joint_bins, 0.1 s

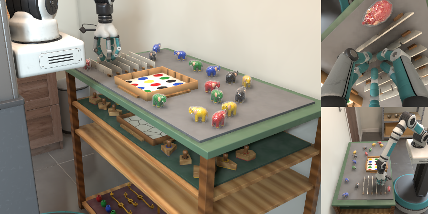R joints -40 38 105 0 37 40, 461 340 65, 0 0 -100, 100 0 0, 27, tips 0 -21 147, 21 -7 146, 12 17 147, -13 18 147, -21 -7 146. Torso joints 679. Base. Camera -309 -1164 522, 53 76 -38, 82 -57 0

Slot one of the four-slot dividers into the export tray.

128 131 127 128 126 128 45 128 128 128 128 128 128 128 128 128 128 128 128 128 128 128 128 128 128 128
